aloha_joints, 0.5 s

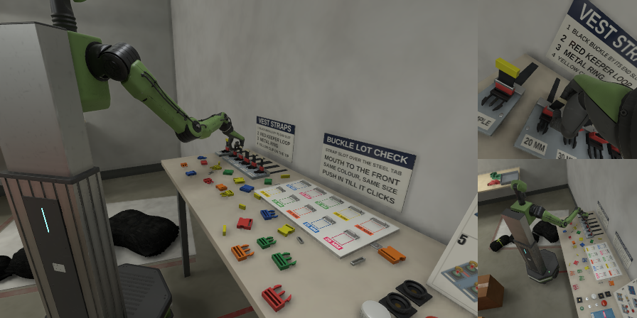R joints 27 28 67 -68 47, 590 -464 48, 3 2 -100, 59 -80 0, 0, tips 18 36 106, 19 52 106, 7 45 63, -10 43 56. Torso joints 750. Base. Camera -687 -714 439, 93 17 -32, 18 -98 1
[0.466, 0.487, 1.174, -1.188, 0.827, 0.00, 0.018, 0.036, 0.106, 0.019, 0.052, 0.106, 0.007, 0.045, 0.063, -0.010, 0.043, 0.056, 0.750, 0.000, 0.000, 0.000]

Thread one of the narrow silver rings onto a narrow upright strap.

[0.470, 0.483, 1.143, -1.158, 0.828, 0.00, 0.018, 0.038, 0.105, 0.020, 0.050, 0.105, 0.007, 0.044, 0.064, -0.010, 0.043, 0.056, 0.750, 0.000, 0.000, 0.000]
